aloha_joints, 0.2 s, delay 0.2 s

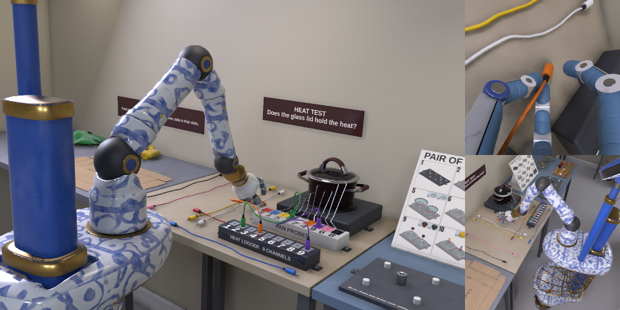R joints 11 42 -1 120 -9 -30 64, 622 -107 30, 73 -9 -68, 24 -90 38, 19, tips 0 -8 147, 31 18 150, -7 4 147. Torso joints 562. Base. Camera -822 -814 590, 84 48 -24, 50 -87 4
[0.201, 0.735, -0.021, 2.092, -0.153, -0.516, 1.117, 0.13, 0.000, -0.008, 0.147, 0.031, 0.018, 0.150, -0.007, 0.004, 0.147, 0.562, 0.000, 0.000, 0.000]

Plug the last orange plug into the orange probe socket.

[0.201, 0.735, -0.021, 2.092, -0.153, -0.516, 1.117, 0.01, 0.000, -0.008, 0.147, 0.008, 0.005, 0.147, -0.007, 0.004, 0.147, 0.562, 0.000, 0.000, 0.000]
